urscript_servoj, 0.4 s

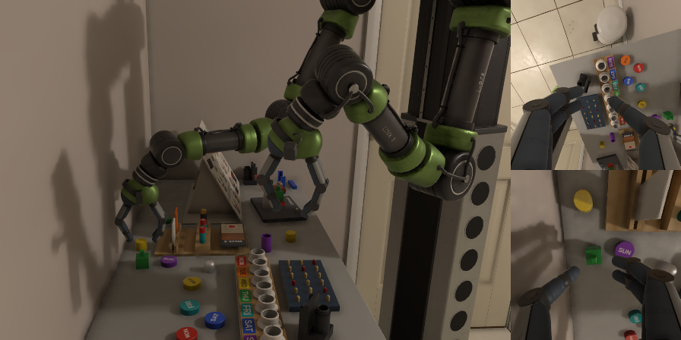R joints -2 21 67 -13 -50 -159, 660 -217 88, -1 0 -100, -97 23 1, 46, tips 0 -32 146, 12 31 146, -12 31 147. L joints 8 5 127 29 -101 145, 483 225 302, 0 0 -100, 77 -64 0, 36, tips 0 27 146, 12 -26 147, -12 -26 147. Torso joints 738. Base. Camera 851 863 578, -41 -87 -28, -91 42 2
servoj([-0.0391, 0.3701, 1.1617, -0.2273, -0.8721, -2.7830]) # right
rq_move(162) # right
set_thumb([0.000, -0.032, 0.146]) # right
set_index([0.012, 0.031, 0.146]) # right
set_middle([-0.012, 0.031, 0.147]) # right
servoj([0.1416, 0.0789, 2.2128, 0.5074, -1.7566, 2.5349]) # left
rq_move(182) # left
set_thumb([0.000, 0.027, 0.146]) # left
set_index([0.012, -0.026, 0.147]) # left
set_middle([-0.012, -0.026, 0.147]) # left
set_torso([0.738])
set_base([0.000, 0.000, 0.0000])

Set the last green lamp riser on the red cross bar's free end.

servoj([-0.0394, 0.3771, 1.1184, -0.2377, -0.8284, -2.7694]) # right
set_thumb([0.000, 0.027, 0.145]) # left
set_base([0.000, 0.000, 0.0003])
